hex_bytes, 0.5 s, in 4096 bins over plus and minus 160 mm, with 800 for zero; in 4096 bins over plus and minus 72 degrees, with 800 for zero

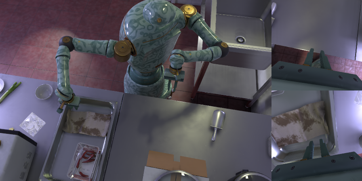R -413 1302 569, -1 100 0, -98 -1 20, 21. L 172 1249 657, -10 89 -44, -98 -1 19, 22. Camera 1409, -3 89 46, 100 3 0

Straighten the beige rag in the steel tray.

8594AD5C27FD7FE800BB0800800800800800800CC8
